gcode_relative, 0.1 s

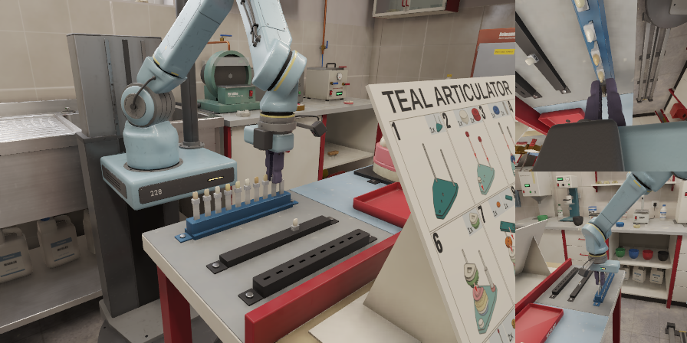R 534 57 71, -1 -1 -100, -100 1 1, 7. Base. Camera 997 -347 283, -75 58 -32, 61 79 1

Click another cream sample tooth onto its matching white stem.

G91 G1 X0.1 Y-0.1 Z-2.0 A0.0 B0.0 C0.0 S0.0
